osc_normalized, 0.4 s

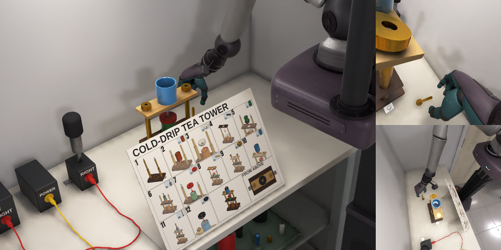R 582 -14 140, 0 0 -100, 94 33 0, 32, tips 15 14 124, 15 79 125, 6 43 74, -10 40 66, -22 39 59. Base. Camera -546 1045 1170, 60 -55 -59, -70 -71 -5

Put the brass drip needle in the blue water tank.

[0.000, 0.001, -0.163, 0.000, 0.000, 0.000, 0.71, 0.000, 0.062, 0.001, 0.000, -0.048, 0.001, 0.000, 0.000, 0.000, 0.000, 0.000, 0.000, 0.000, 0.000, 0.000, 0.000, 0.000, 0.000]
